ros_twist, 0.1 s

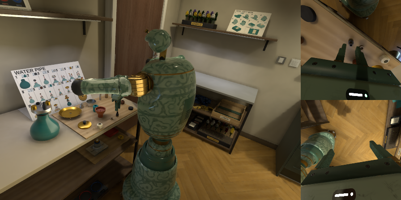R 192 -568 175, 0 0 -100, 0 -100 0, 110. L 340 89 82, 0 0 -100, -34 94 0, 29. Base. Camera -384 918 716, 44 -78 -44, -83 -54 13

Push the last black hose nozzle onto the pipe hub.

right_twist: {linear: {x: 0.000, y: 0.000, z: 0.000}, angular: {x: 0.00, y: 0.00, z: 0.00}}
right_gripper: {position: 0.110}
left_twist: {linear: {x: -0.001, y: -0.005, z: -0.010}, angular: {x: 0.00, y: 0.00, z: 0.00}}
left_gripper: {position: 0.029}
cmd_vel: {linear: {x: 0.000, y: 0.000}, angular: {z: 0.00}}
